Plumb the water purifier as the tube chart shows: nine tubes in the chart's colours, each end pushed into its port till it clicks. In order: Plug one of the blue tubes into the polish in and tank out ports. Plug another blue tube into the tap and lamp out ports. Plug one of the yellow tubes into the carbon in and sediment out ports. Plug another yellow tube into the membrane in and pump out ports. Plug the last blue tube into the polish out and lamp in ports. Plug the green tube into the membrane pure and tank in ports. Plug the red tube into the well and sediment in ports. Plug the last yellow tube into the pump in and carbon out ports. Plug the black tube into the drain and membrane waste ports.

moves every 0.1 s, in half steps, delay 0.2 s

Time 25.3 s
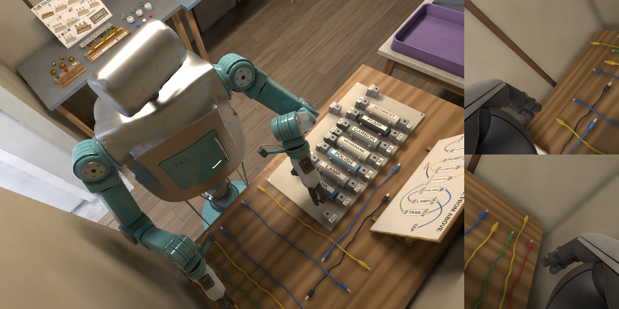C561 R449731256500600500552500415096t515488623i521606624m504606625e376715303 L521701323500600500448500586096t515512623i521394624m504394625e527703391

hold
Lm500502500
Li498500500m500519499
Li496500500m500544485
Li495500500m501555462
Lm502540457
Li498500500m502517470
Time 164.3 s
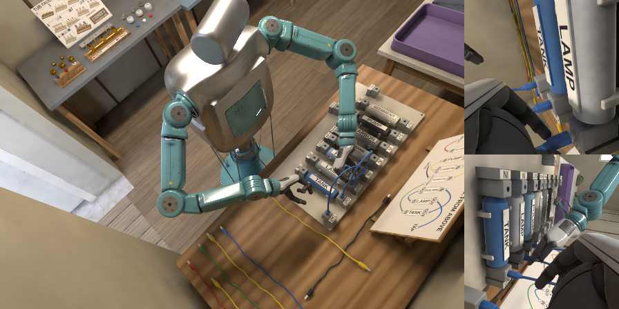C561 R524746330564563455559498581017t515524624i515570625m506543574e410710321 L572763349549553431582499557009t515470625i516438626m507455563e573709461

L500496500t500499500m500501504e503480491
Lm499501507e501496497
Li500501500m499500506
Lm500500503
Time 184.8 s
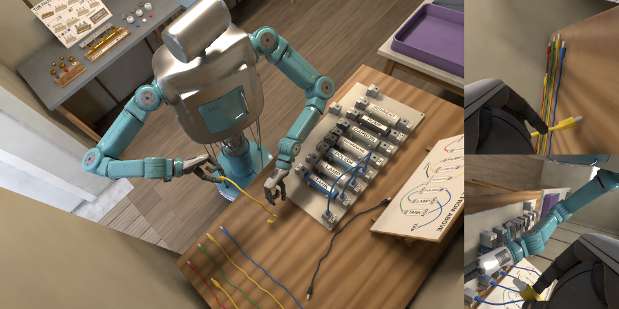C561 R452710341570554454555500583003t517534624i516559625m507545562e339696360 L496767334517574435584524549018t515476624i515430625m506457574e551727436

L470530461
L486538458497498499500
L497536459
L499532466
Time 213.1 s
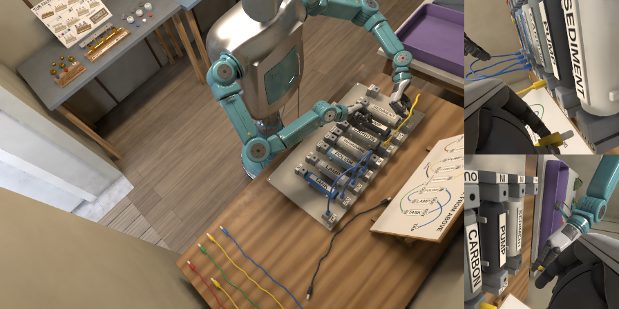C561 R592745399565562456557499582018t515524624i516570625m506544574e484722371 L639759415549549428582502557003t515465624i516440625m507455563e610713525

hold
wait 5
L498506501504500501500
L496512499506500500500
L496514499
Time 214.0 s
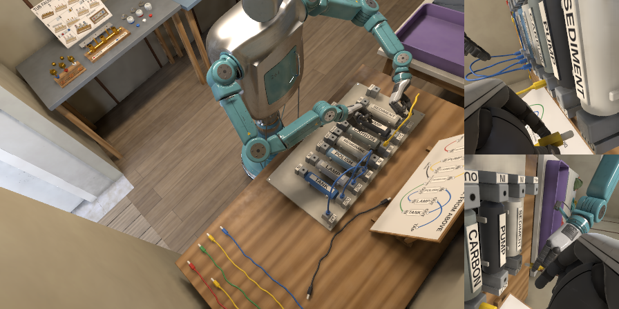C561 R592745399565562456557499582018t515524624i516570625m506544574e484722371 L639759415549549428582502557003t515465624i516440625m507455563e610713525

L497514499
L500512500t500485495
L500508500
L500506500
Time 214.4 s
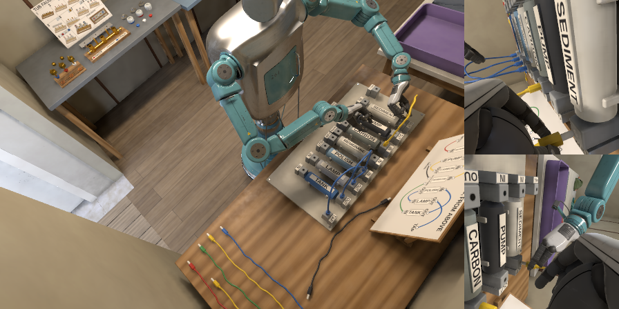C561 R592745399565562456557499582018t515524624i516570625m506544574e484722371 L639762415549551429582501557003t515465624i516440625m507455563e610713524

L500502500
hold
hold
hold
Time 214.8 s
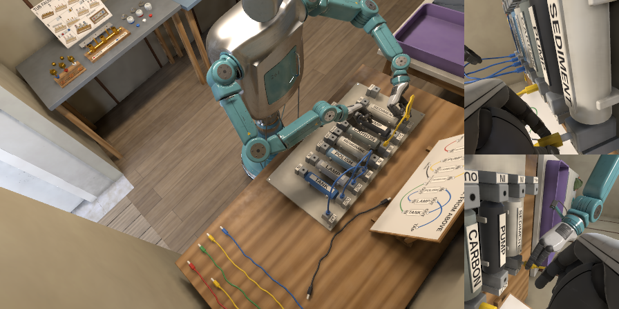C561 R592745399565562456557499582018t515524624i516570625m506544574e484722371 L639764415549551429582501557003t514465624i516440625m507455563e610714524

hold
hold
hold
hold
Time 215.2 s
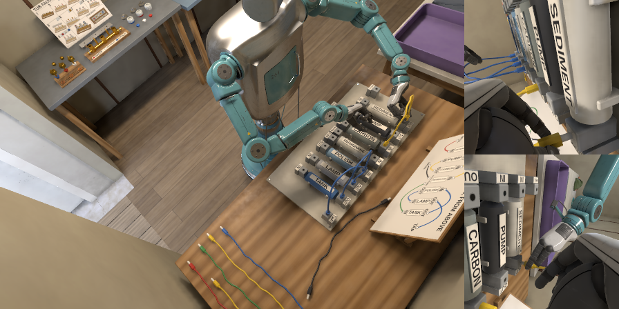C561 R592745399565562456557499582018t515524624i516570625m506544574e484722371 L639763415549551429582501557003t514465624i516440625m507455563e610714524

hold
hold
hold
hold
Lt503485495
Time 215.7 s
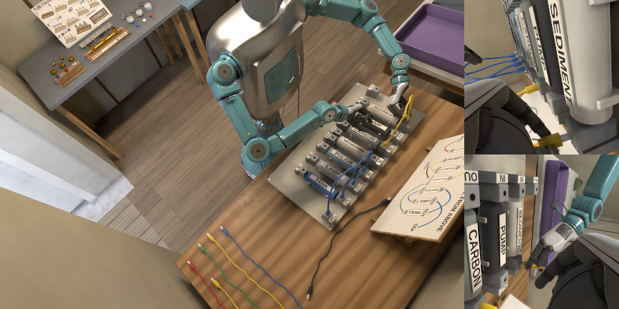C561 R592745399565562456557499582018t515524624i516570625m506544574e484722371 L639763415549551429582501557003t514465624i516440625m507455563e610714524

hold
L500504500
L501510502
L501514504
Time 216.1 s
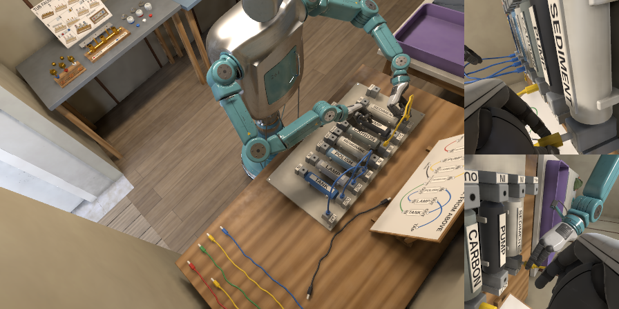C561 R592745399565562456557499582018t515524624i516570625m506544574e484722371 L639763415549551429582501557003t515465624i516440625m507455563e610714524

L501516504
L503516503
L503514503503500501500
hold
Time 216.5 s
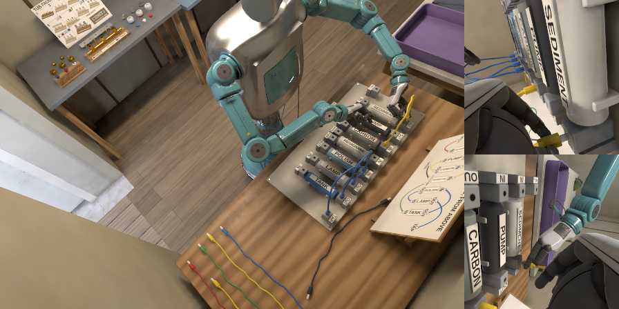C561 R592745399565562456557499582018t515524624i516570625m506544574e484722371 L639765415549550429582501557003t514465624i516440625m507455563e609715523

hold
hold
hold
L501506502t502491497i502510497
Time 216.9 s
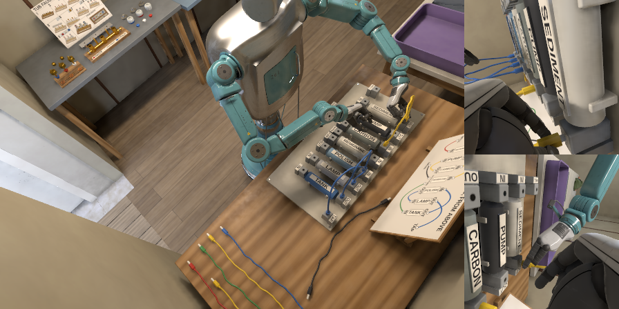C561 R592745399565562456557499582018t515524624i516570625m506544574e484722371 L639765415549551429582501557003t514465624i516440625m507455563e609716523

L501504502t500498500i500502500
L500502500500500500500t500501500i500499500
L500498500t500501500i500499500
L499486498508500504500t500502500i500498500
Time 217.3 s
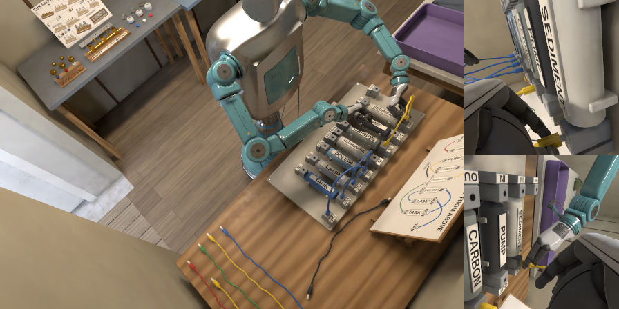C561 R592745399565562456557499582018t515524624i516570625m506544574e484722371 L639765416549551429582501557004t514466624i515439625m507455563e609715523

L501476496516500509500
L500472494518500511500
L499476496518502511500i500501500
L499484498e515468489
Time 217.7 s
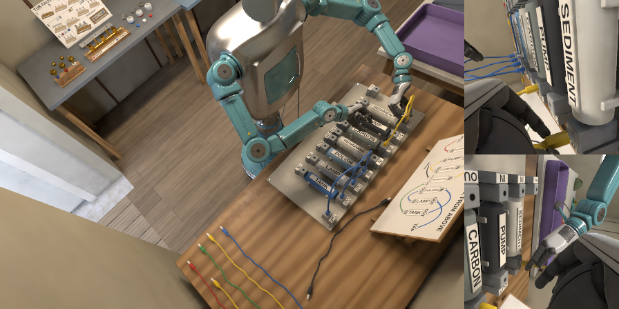C561 R592745399565562456557499582018t515524624i516570625m506544574e484722371 L639763415547556432582501557007t514468624i515437625m507455563e611711522

L502494499505500503500t501502500i500500499m500501505e507484496
Li500499500m500501504e502496499
L500500500m500501508
Lt501501500m499500505
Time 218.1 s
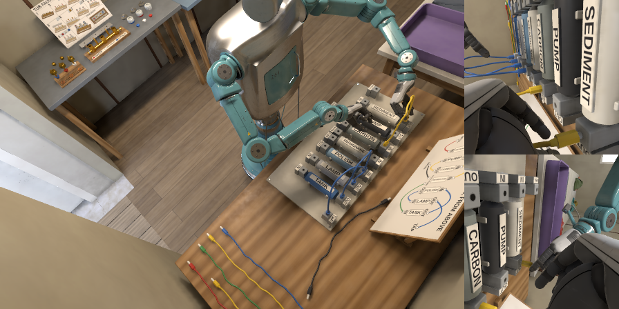C561 R592745399565562456557499582018t515524624i516570625m506544574e484722371 L639760415544564437582500557008t514469624i516437625m507456565e614705520

hold
Lm500500502
Lt500497500i500503500m500500504
Lt500495500i500505500
Li500506500
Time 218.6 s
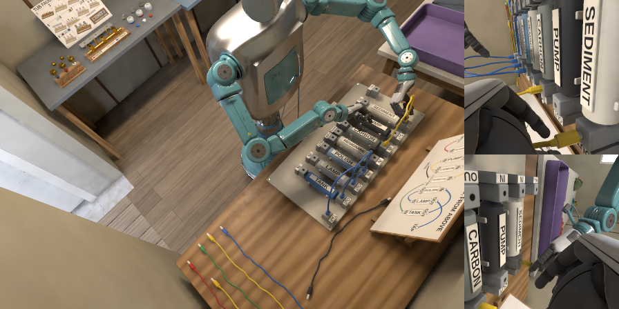C561 R592745399565562456557499582018t515524624i516570625m506544574e484722371 L639760415544564437582500557009t515471624i516436626m506456571e614705520

Lt500496500i500506500
Lt500496500i501506500
Lt500496500i501506500
Lt500498500i501506499
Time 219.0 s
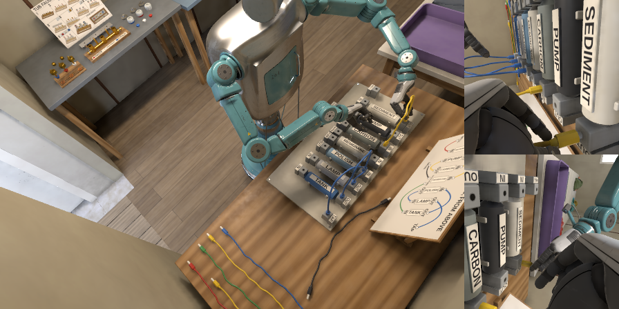C561 R592745399565562456557499582018t515524624i516570625m506544574e484722371 L639760415544564437582500557002t515466624i516442626m506456574e614705520

Lt500495499i501507498m500500499
Lt501490497i502511496m500500497
hold
Lm500500497
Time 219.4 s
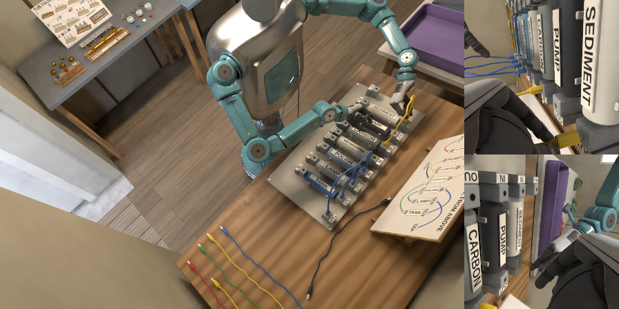C561 R592745399565562456557499582018t515524624i516570625m506544574e484722371 L638760415544564437582500557000t515465625i516446626m506456574e614705520

Lm500500497
Lt500490497m500500497
L500504500i501511496m500500497
L500508500m500500497
L501514502t501489497i502512496m500500497
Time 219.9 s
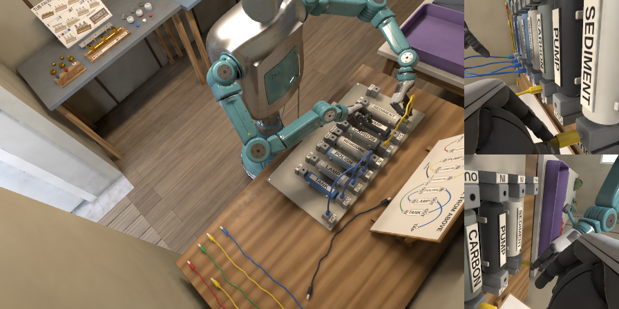C561 R592745399565562456557499582018t515524624i516570625m506544574e484722371 L639760415544564437582500557000t515464625i517446626m506456569e614705520

L502520506t501488496i502513495m500500497
L503526508m500500497
L503530508
L503532508m500499498
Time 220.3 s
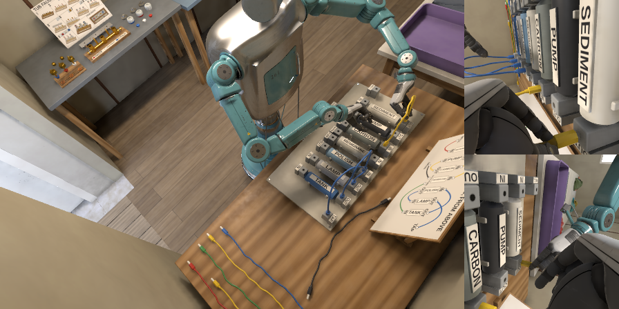C561 R592745399565562456557499582018t515524624i516570625m506544574e484722371 L639761415544563436582500557000t514463624i516446626m506456565e614706520

L503534509
L503530509
L501530510
hold
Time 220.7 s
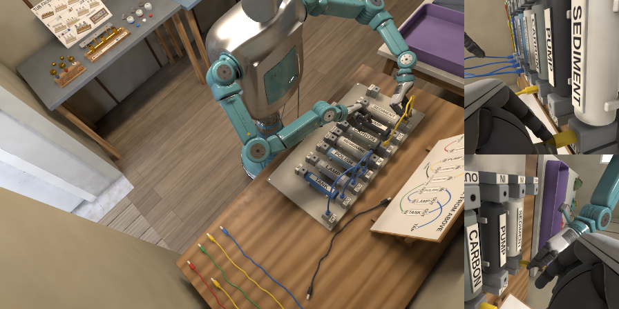C561 R592745399565562456557499582018t515524624i516570625m506544574e484722371 L639762415544563436582501557000t513462624i516444626m506455563e613708520

hold
R501490497 L503528509504500501500t503492498i502512496m500500501
R498476494501500502500 L503524508t503501499i501502498m500499503
R492456490501502502500 L500520506504500501500t503510500i500491499m500501505
R489438485501504502500 L499514504t503514501i499487499m500502509
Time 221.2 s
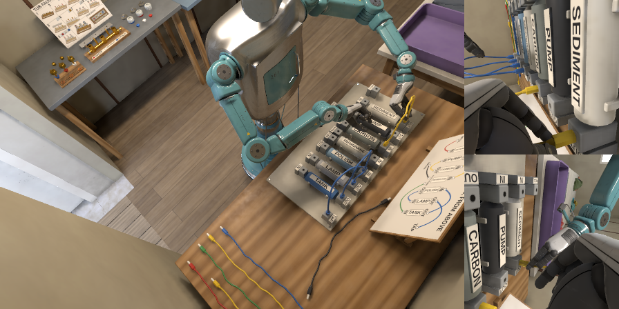C561 R592744399565562456557499582018t515524624i516570625m506544574e484722371 L639763415544562435582501557000t512462624i516444626m506455563e613708520

R484420482503506503500 L496502506502500499500t501513501i499487499
R477408480503506503500 L493480504497500499500i499493500m500500505
R472408478501506504500 L485478518497500499500t500502500i500498500
R468416473501504504500 L480476528
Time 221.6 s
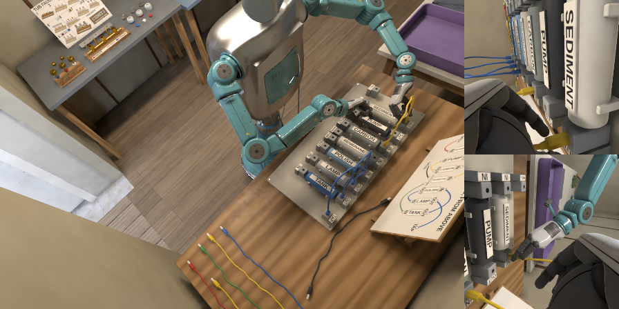C561 R589732396563564455559499581018t515524624i516570625m506544574e484716366 L639764416544563436582500557015t515474624i515432625m506457572e613708521

R458432463503504503500 L476470542i500501500m500500501e502464550
R447450454503506503500 L471460552i500501500
R435466446501506504500 L474450555
R427478440501506502500 L480442553499498503500
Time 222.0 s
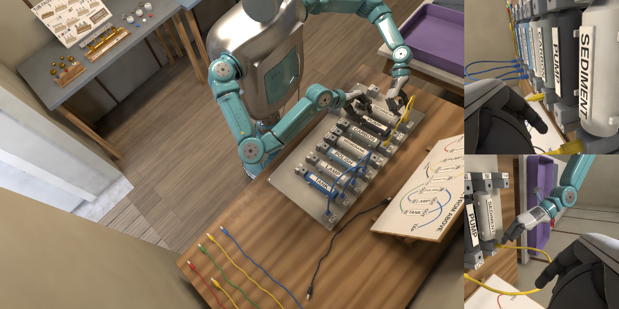C561 R582714390560566454562499579018t515524624i516570625m506544574e481705360 L635758422544562436582500557018t515476624i515430625m506456574e613703529

R424482437501506502500 L487430538498494507500
R423484435503506503500 L489420523497490509500
R423484435503506503500 L487412504496484512500
R424484437501504504500 L484406491495478516500
